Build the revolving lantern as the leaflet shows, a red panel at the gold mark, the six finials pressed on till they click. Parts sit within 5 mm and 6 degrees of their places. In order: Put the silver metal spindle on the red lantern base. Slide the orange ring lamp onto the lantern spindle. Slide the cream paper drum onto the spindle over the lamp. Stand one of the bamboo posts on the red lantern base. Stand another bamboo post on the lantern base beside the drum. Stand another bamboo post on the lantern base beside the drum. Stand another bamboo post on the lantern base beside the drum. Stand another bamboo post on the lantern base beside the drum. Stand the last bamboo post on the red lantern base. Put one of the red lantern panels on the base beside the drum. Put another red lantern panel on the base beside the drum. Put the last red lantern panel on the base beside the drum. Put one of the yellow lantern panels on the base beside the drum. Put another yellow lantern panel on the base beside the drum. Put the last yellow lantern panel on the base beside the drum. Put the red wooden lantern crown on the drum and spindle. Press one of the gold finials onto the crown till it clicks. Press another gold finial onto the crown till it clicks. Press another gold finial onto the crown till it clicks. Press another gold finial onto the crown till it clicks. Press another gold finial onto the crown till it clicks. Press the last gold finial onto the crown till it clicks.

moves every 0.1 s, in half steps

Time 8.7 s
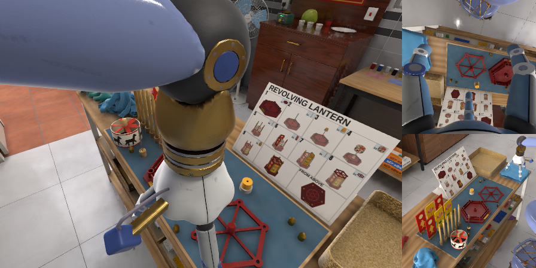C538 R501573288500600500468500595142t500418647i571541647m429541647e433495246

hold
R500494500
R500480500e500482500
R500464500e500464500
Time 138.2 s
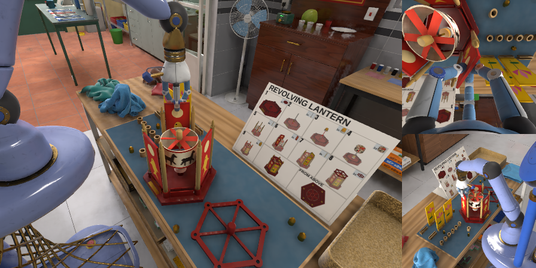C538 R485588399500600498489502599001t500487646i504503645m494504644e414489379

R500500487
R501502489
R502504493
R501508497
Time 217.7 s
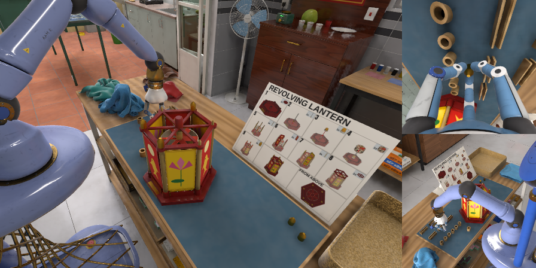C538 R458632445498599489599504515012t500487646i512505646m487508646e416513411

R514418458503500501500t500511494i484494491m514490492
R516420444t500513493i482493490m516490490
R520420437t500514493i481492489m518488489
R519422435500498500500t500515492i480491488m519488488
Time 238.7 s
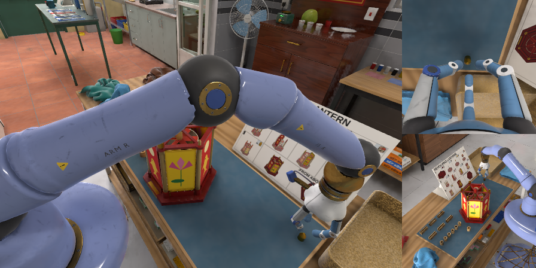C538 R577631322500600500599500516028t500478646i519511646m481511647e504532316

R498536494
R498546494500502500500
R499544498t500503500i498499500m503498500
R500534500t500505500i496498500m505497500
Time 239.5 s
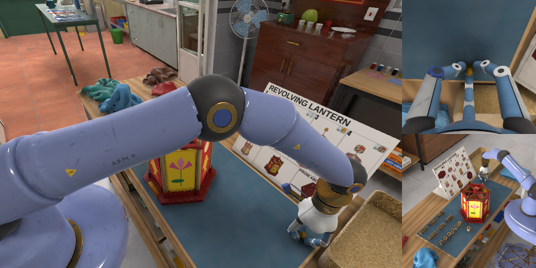C538 R577642322500600500599500515015t500485647i515509647m487507647e506539316

Rt500501500i499499500m502499499
Rt500506496i492495495m509495494
Rt500512493i485491490m516490489
Rt500516491i480489487m520488486
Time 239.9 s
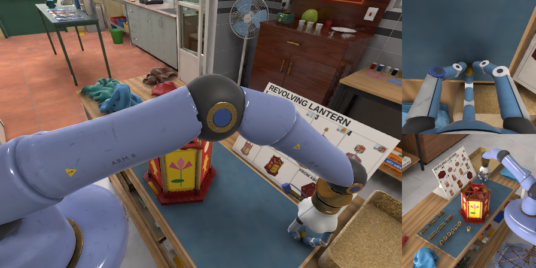C538 R577642322500600500599500516012t500486646i514508646m489506646e506538316

Rm519489488
R500498500t500510495i487493493m513493493
R500490500m513494493
R500480500i487492493
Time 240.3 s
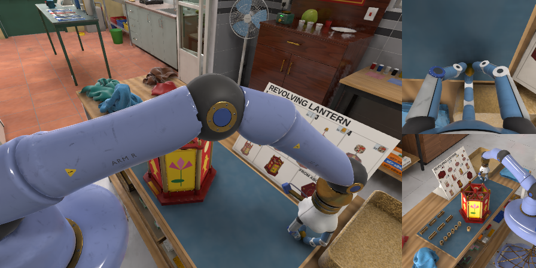C538 R577642322500600500599500516012t500487646i513508646m489506646e506538316

R499466498
R496454501500498500500
R482438508500486500500
R466424517500472500500e464430514
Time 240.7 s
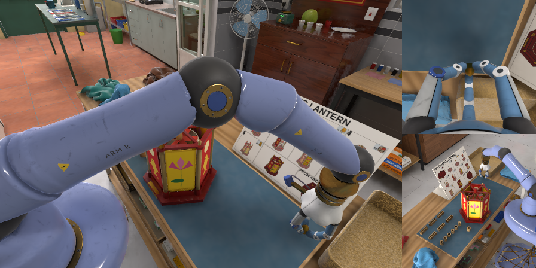C538 R575632322500600500598500520012t500487646i514508646m489506646e503530316

R443422527500464500500t500511495i485492491m514493492
R428426536501462502500t500512494i483491490m516492491
R419430541499462503500t500514493i481490488m518490489
R416434540499462503500t500514492i480489487m519490488
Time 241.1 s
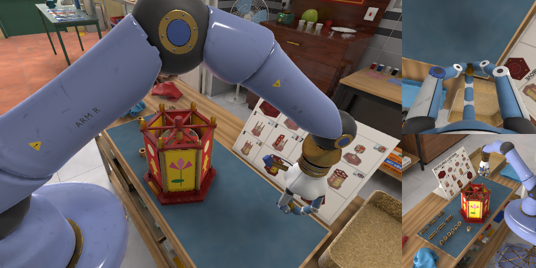C538 R561616329501600500589499545011t500487646i514508646m490506646e491512319

R414436540499462503500
R415436542499462503500
R415436542499464503500
R415436542499464503500
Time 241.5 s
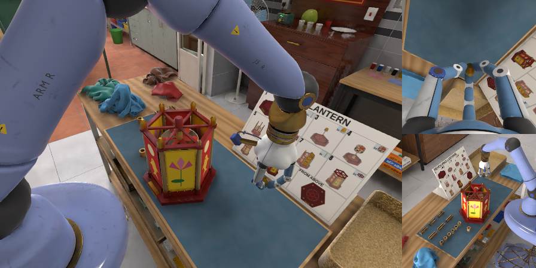C538 R543603337501600500574499568011t500487646i513508646m490506646e476497318

R413436543499462503500
R413436543501462502500
R415440542501464502500
R413442543499462503500
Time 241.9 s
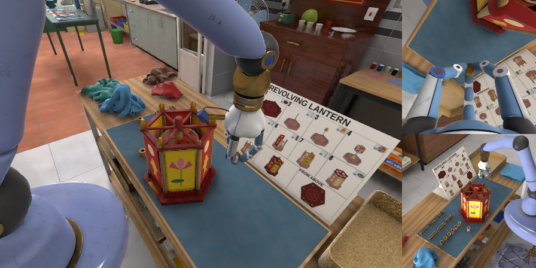C538 R525589346501600500553499585011t500487646i514508646m490506646e460487313

R410450542499462503500
R412460539499464503500
R428478532499470503500
R449494523499480503500
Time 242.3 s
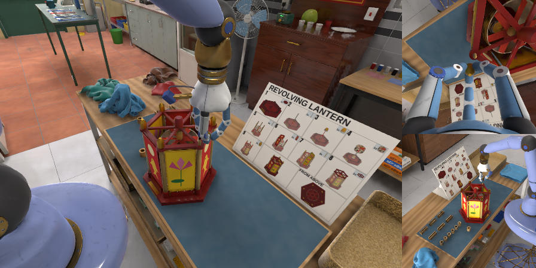C538 R507581354501600500529500596011t500487646i514508646m490506646e449482309

R473502513501490502500t500512494i483490490m516492491
R491502505t500509496i486492492m513494493
R498500501
hold
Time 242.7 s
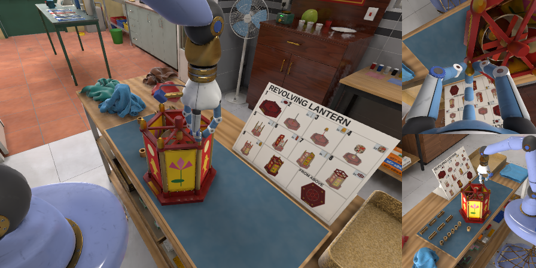C538 R504581355500600500525500597012t500487646i514508646m489506646e448482308

hold
hold
R502500499498500501500
R503502497496500501500
R503504497
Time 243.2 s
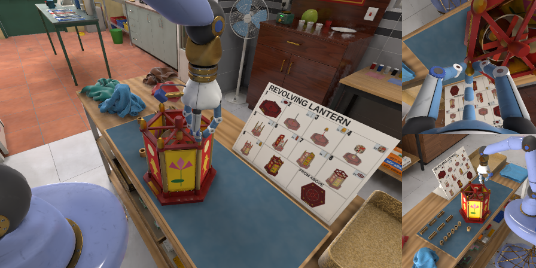C538 R504581355500600499525501597012t500487646i514508646m489506646e448482309

R502508499
R500510500
R500510500
R500510500
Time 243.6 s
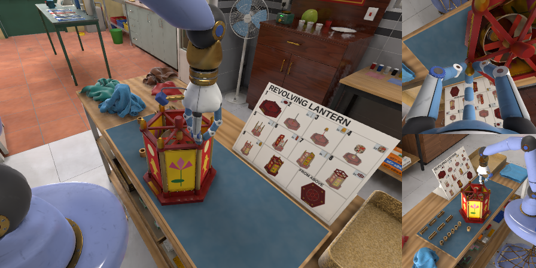C538 R504583355500600498525502597012t500487646i514508646m489506646e449482309

R500512500
R500512500
R500510500
R499510498
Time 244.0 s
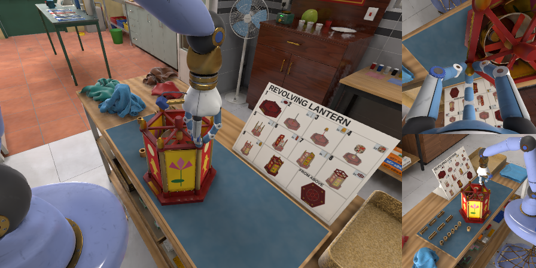C538 R504586355500600498525502597012t500487646i514508646m489506646e450483310

R500512500
R500514500t501511494i484492491
R500516500t501512493i482491489m515492491
R500520500t501514493i480490488m517491490
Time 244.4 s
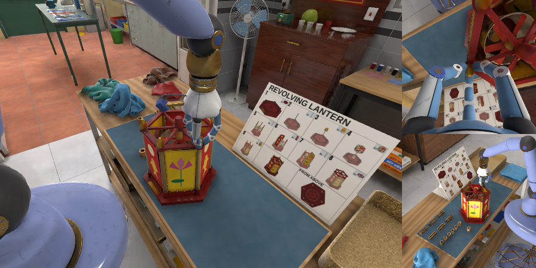C538 R504587355500600499525501597011t500487645i514508645m490506646e450483310

R500522500t501514493m518491489
R500500500i481489489m518489488
hold
hold
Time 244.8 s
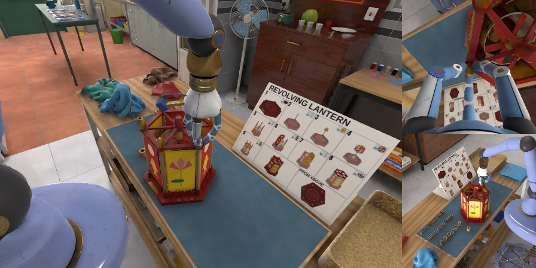C538 R504587355500600499525502597011t500487646i514507645m490505645e450483310

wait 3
R500500500
Rt500511495i485492492m514492492
Rt500504499i495497498m505497498
Rt500499500i501500500m499500500
R502500499i501501500m499501500
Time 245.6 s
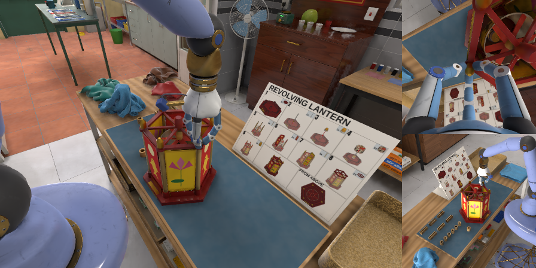C538 R504587355500600498525502597014t500486646i515508646m489506646e450483310

Rt500498499i501501499m499501499
R500500500i501501500m498501500
Rt500498500i502501500m498501500
hold
Rt500496500i503502500m496502500
R500494500t500495501i502502501m495503501
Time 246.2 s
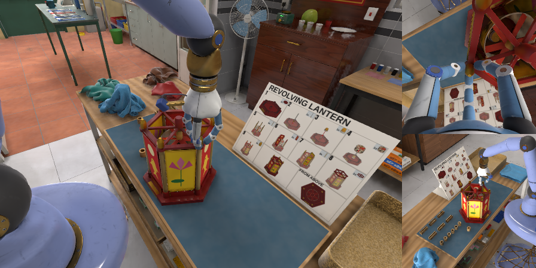C538 R504587355500600498525502597020t500482646i518510646m486508646e450483310

R500484500i501501501
R500470500
R497460497t500497500i502501500m497502500
R488450489t500492500i507504500m492505500
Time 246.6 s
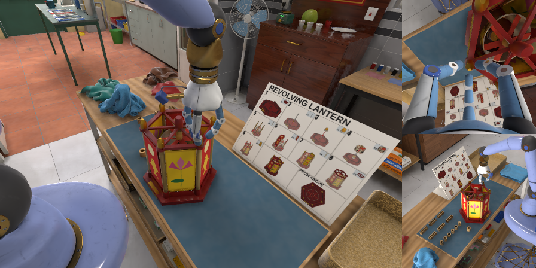C538 R504581355500600498525502597028t500478647i519511647m481510647e448482308

R477446480t500487500i511507500m488507500
R460448467t500483500i514508500m485509500
R445454455i511506500
R439458448i507504500
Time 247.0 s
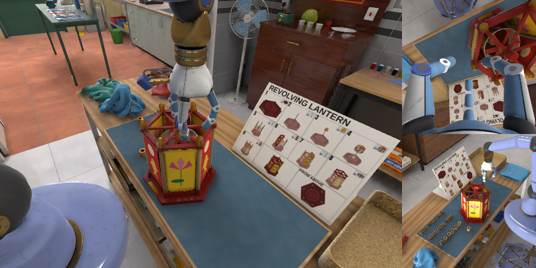C538 R496570348500600499525501597061t500461647i533519647m467519647e438479298

R436462445
R439468446
R444472451
R456478462
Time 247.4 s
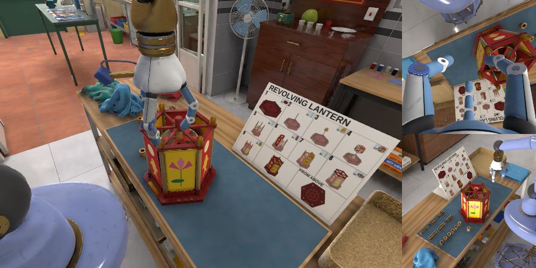C538 R484563337500600499525501597066t500459647i536520647m464520647e425478285

R471486474
R486494488
hold
hold
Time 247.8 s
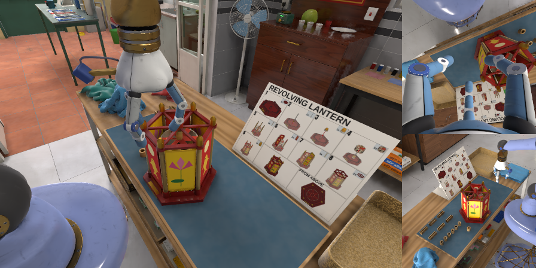C538 R479561333500600499525501597067t500459647i536521647m464521647e421479281

hold
hold
hold
hold
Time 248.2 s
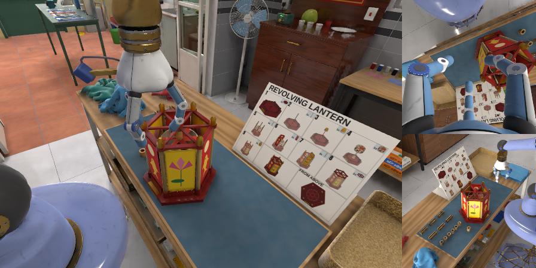C538 R480561333499600498525502597067t500459647i536521647m464521647e421479281

hold
hold
hold
hold
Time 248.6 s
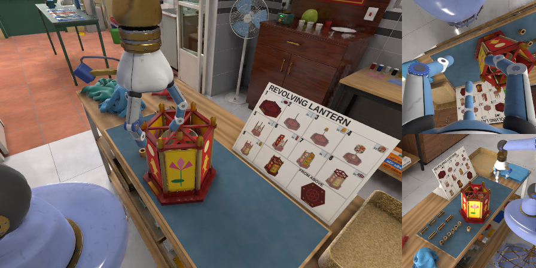C538 R480561333499600498525502597067t500459647i536521647m464521647e421479281

done
